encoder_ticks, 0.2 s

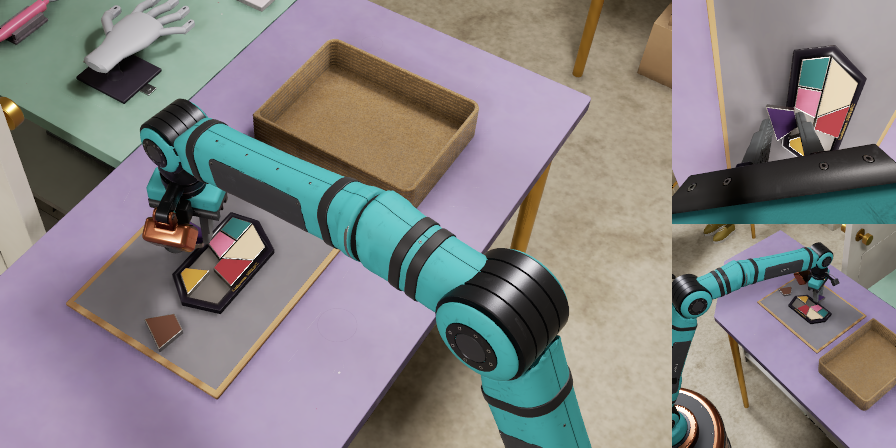R joints -8 22 83 0 75 -117, 862 107 57, 0 -1 -100, -82 -57 0, 34. Camera 0 584 1301, 46 -42 -79, -66 -75 1
1961,2294,2987,2044,2906,714,34

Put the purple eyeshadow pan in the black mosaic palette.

1954,2267,3034,2050,2891,902,30
